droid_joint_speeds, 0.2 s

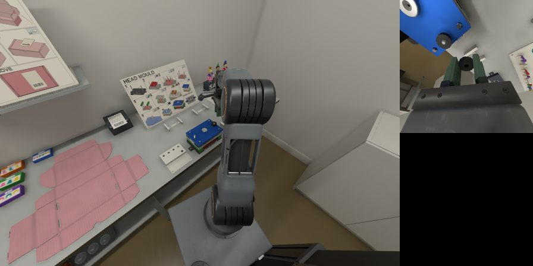R joints 28 19 96 0 65 -102, 463 -216 137, 0 -1 -100, 96 -27 0, 27. Torso joints 367. Base. Head -27 49. Camera 10 131 611, 58 -30 -76, -45 -89 0

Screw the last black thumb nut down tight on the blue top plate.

[-0.41, -0.52, 0.67, -0.01, -0.18, -0.22, 0.99, 0.000, 0.000, 0.000, 0.00, 0.00, 0.00]
